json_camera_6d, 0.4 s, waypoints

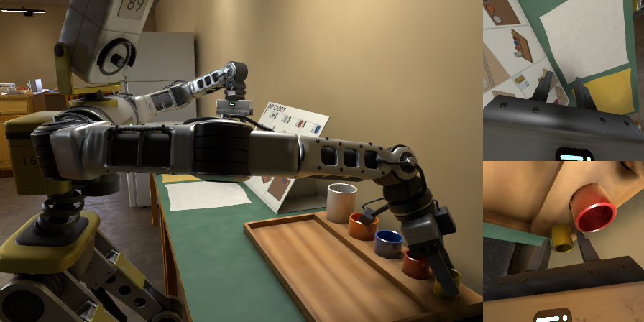R 344 194 577, 45 89 1, 46 -24 86, 49. L -24 -76 1130, -3 99 17, -95 -8 31, 41. Base. Camera 399, 0 -96 -27
{"right": {"position": [0.344, 0.194, 0.577], "rotation": [-0.767, 0.384, 0.514, 0.455, -0.238, 0.858], "gripper": 0.049}, "left": {"position": [-0.024, -0.076, 1.130], "rotation": [-0.323, 0.150, -0.934, -0.946, -0.079, 0.314], "gripper": 0.041}, "base": [0.000, 0.000, 0.000]}

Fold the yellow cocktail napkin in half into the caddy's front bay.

{"right": {"position": [0.306, 0.140, 0.601], "rotation": [-0.846, 0.387, 0.367, 0.299, -0.225, 0.927], "gripper": 0.041}, "left": {"position": [-0.022, -0.077, 1.128], "rotation": [-0.323, 0.150, -0.934, -0.946, -0.079, 0.314], "gripper": 0.041}, "base": [0.000, 0.000, 0.000]}
